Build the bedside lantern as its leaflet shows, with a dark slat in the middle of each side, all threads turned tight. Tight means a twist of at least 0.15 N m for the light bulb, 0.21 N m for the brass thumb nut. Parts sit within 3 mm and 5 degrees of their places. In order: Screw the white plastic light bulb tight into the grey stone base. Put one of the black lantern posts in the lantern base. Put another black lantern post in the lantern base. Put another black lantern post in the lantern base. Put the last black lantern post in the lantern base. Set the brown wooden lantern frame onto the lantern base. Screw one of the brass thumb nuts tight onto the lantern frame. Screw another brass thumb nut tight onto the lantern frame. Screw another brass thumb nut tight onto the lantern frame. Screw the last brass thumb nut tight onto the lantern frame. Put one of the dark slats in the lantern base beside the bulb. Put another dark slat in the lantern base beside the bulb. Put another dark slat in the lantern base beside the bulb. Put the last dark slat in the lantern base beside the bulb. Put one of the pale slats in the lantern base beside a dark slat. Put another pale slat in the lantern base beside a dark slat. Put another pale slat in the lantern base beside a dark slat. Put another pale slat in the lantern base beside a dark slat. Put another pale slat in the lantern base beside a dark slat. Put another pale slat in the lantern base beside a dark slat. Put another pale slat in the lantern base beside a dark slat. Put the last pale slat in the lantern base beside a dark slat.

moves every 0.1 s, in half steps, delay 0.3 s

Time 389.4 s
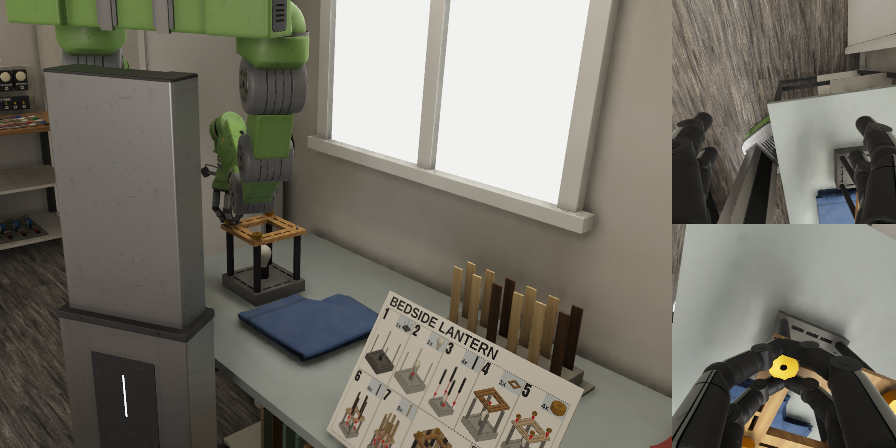C520 R428651686500600500543500590000t519493646i518504645m482506645r482494645e453610615 L348617710501600500585500553126t518574647i518426647m482426647r482574647e364582640

R503500497500412500500i500501500m500501500r500498500
R503500497500394500500t500501500r500502500
R502498499500392500500m500499500
R500498497500390500500i500499500
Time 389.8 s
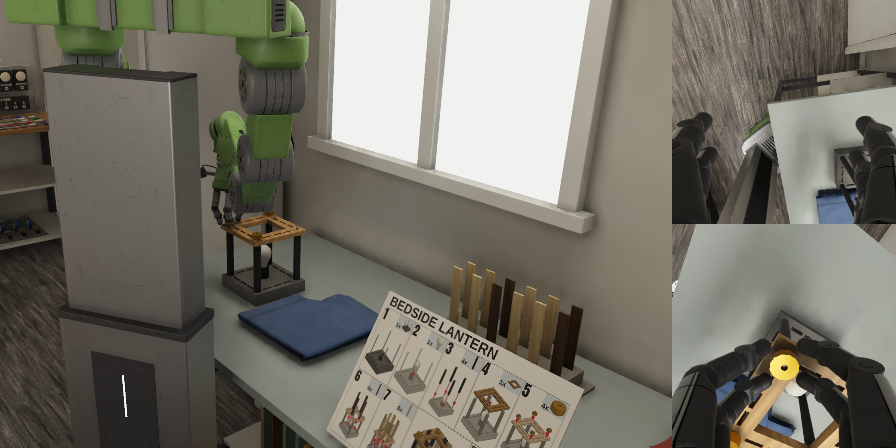C520 R428651686500600500509500600023t518481647i518520647m482519647r482479647e453609615 L348617710501600500585500553126t518574647i518426647m482426647r482574647e364582640

R502498496500390500500
R502498496500392500500
R502498499500392500500
R502498499500392500500
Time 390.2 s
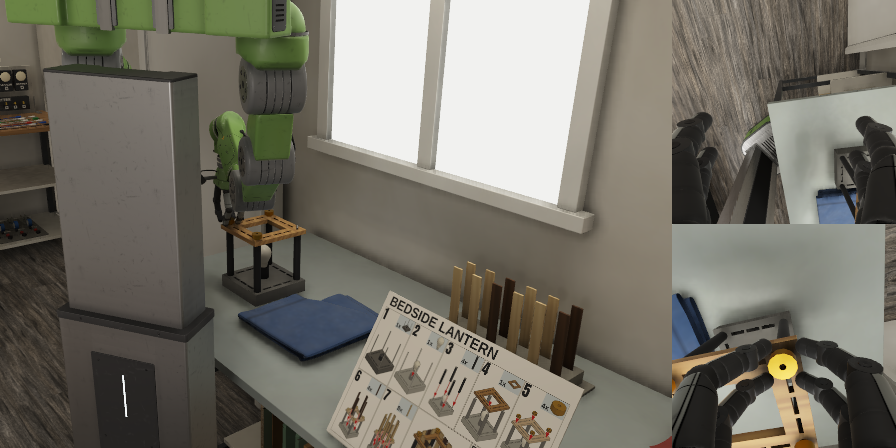C520 R428651686500600500433500574021t518482647i518518646m482519647r482482646e453607615 L348617710501600500585500553126t518574647i518426647m482426647r482574647e364582640

R502500496500392500500
R502500496500390500500
R500498497500390500500
R502498499500392500500
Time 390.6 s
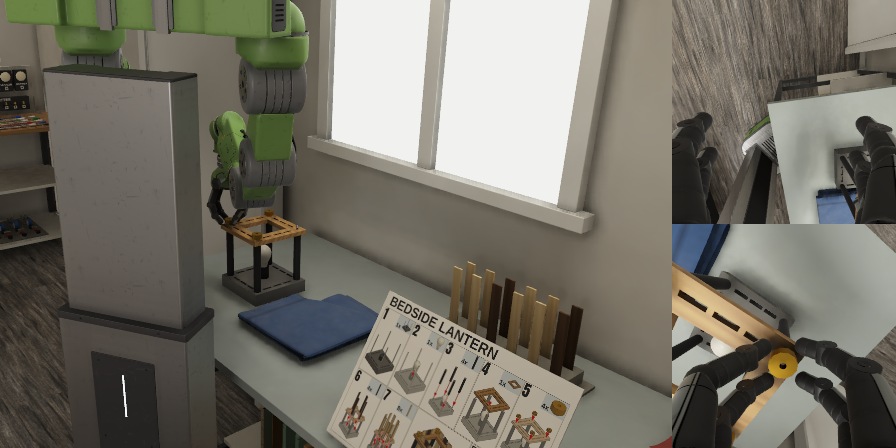C520 R428651686500600500401500513021t518482647i518518646m482518647r482482646e453606615 L348617710501600500585500553126t518574647i518426647m482426647r482574647e364582640

R502498499500392500500
R502498496500390500500
R502498496502392499500
R500498497501392502500
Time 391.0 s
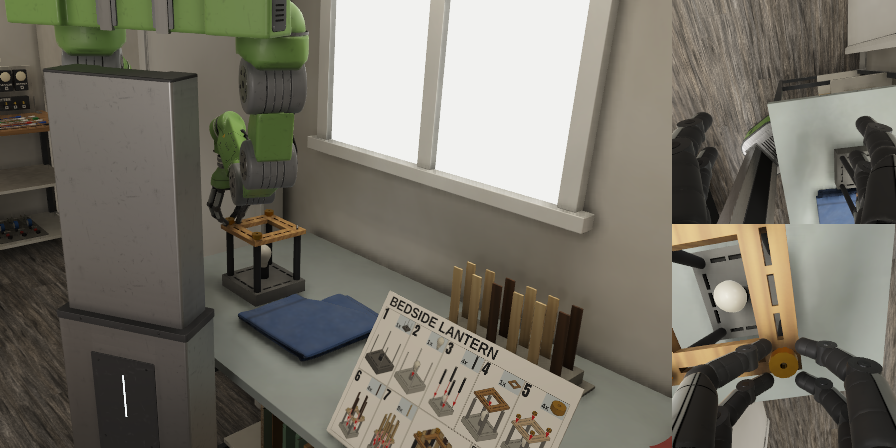C520 R428651686500600500430500429021t518482647i518518646m482518647r482482646e453603614 L348617710501600500585500553126t518574647i518426647m482426647r482574647e364582640

R500498497500392500500
R503498497500392500500
R503498497500390500500
R502500496500390500500
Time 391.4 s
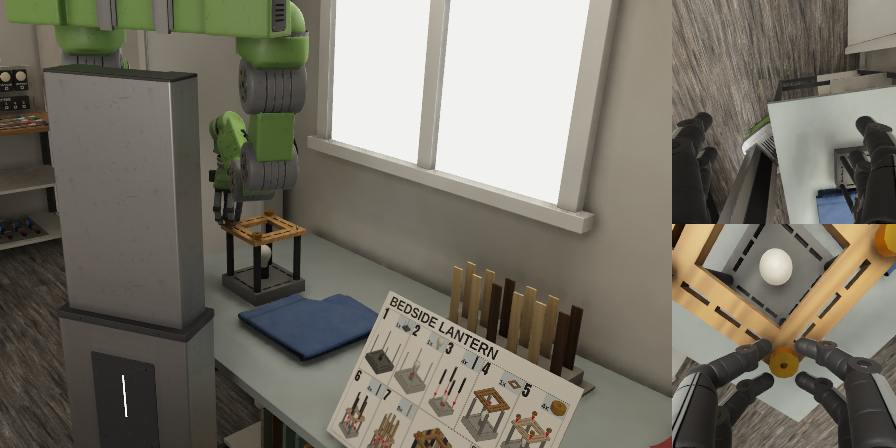C520 R428651686500600500494500400021t518482647i518518646m482518647r482482646e453602614 L348617710501600500585500553126t518574647i518426647m482426647r482574647e364582640

R500498497501392502500
R500498497501392502500
R503498497500392500500
R503498497500390500500
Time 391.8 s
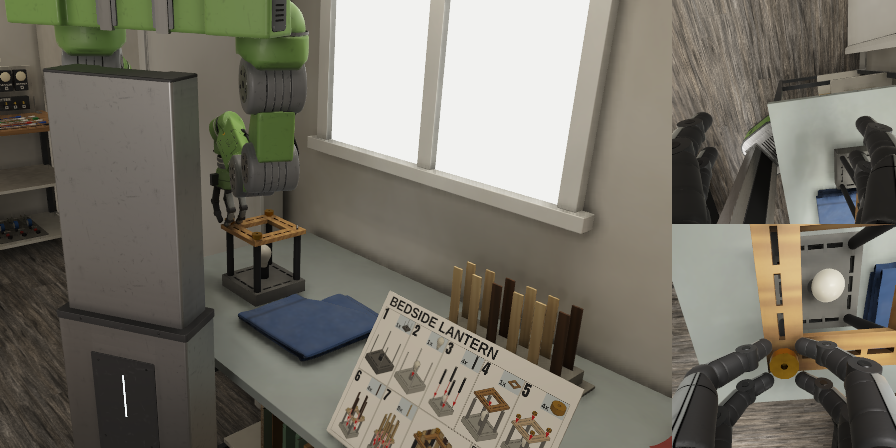C520 R428651686500600500569500428021t518482647i518518646m482518647r482482646e453599613 L348617710501600500585500553126t518574647i518426647m482426647r482574647e364582640

R502498499500392500500t500503500i500498500m500497500r500502500
R500500497500392500500t500505500i500496500m500495500r500504500
R500500497500398500500t500505500i500496500m500495500r500504500
R502498496501434502500t500505500i500496500m500495500r500504500e502484499 Le500502503
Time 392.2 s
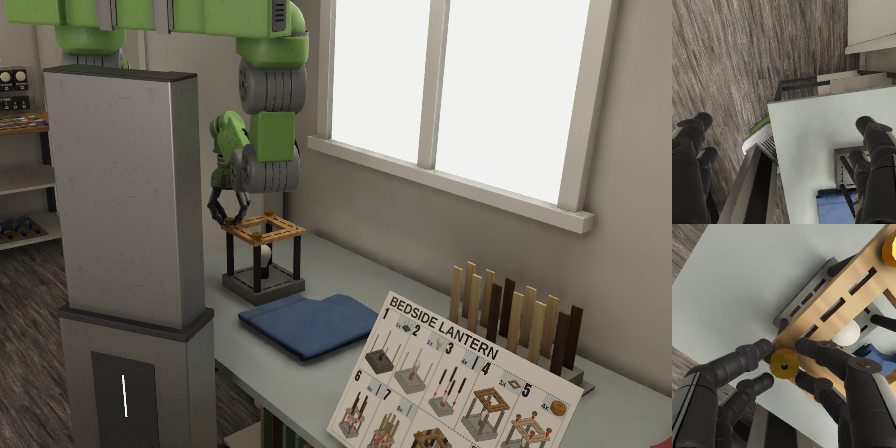C520 R428651686500600500600500501020t518482647i518518646m482518647r482482646e453596613 L348617710501600500585500553126t518574647i518426647m482426647r482574647e364582640

R502498496501474502500t500505500i500495500m500495500r500504500
R503498497500492500500t500505500m500495500r500504500
R500500497500496500500t500505500i500495500m500499500r500505500
R502498499500496500500t500505500i500495500r500505500
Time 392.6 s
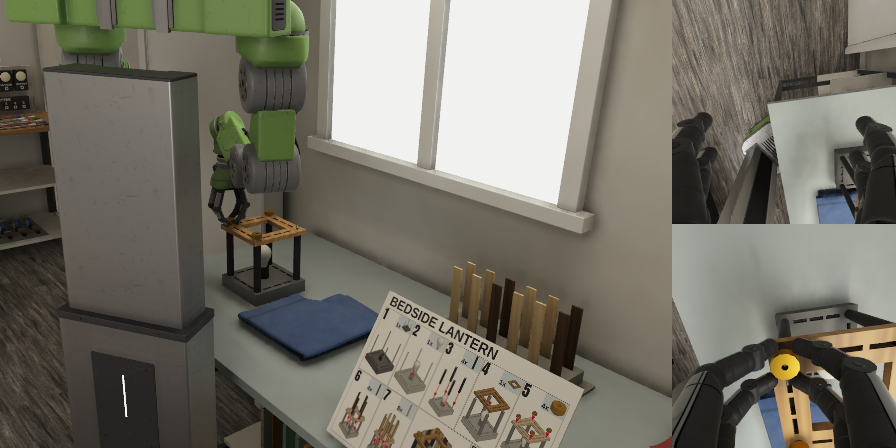C520 R428651686500600500581500558008t518489647i518513646m482512647r482487646e454592613 L348617710501600500585500553126t518574647i518426647m482426647r482574647e364582640

R502498499500496500500i500495500r500505500
R502498499500496500500i500495500r500505500
R500498497500504500500t500504498i500496498m500494498r500504498
R503498497500542500500t500507496i500491495m500489495r500509495
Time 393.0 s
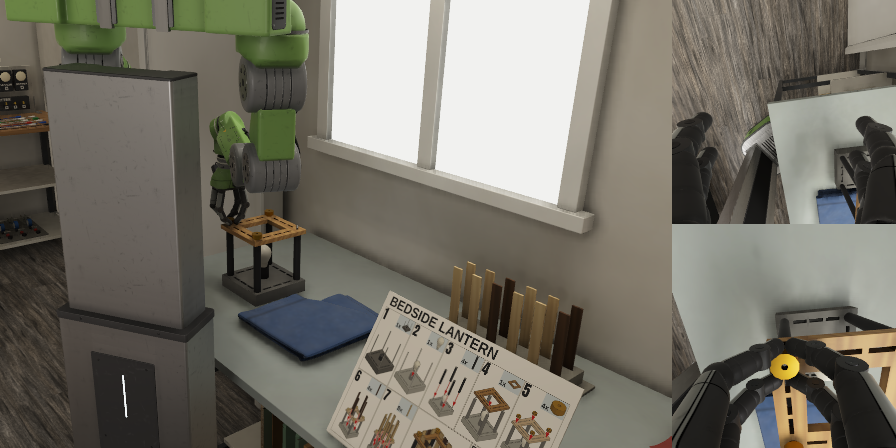C520 R428651686500600500580500561000t518493647i518509647m482511647r482491647e454592613 L348617710501600500585500553126t518574647i518426647m482426647r482574647e364582640

R502500499501582502500
R502498499503600500500t500508496i500490495m500490496r500509496
R500496497502602499500i500491496m500490496r500509496
R500496497500604500500t500507497i500490496m500490496r500510496
